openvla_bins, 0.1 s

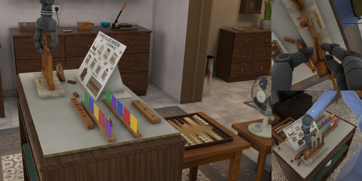R -480 -219 1780, -10 95 31, -99 -13 9, 7, tips 0 -16 177, 15 18 178, -15 9 177. Base. Camera 610, 4 -94 -34

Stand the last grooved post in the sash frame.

128 128 128 128 128 128 0 128 128 128 128 128 128 128 128 128 128 128 128
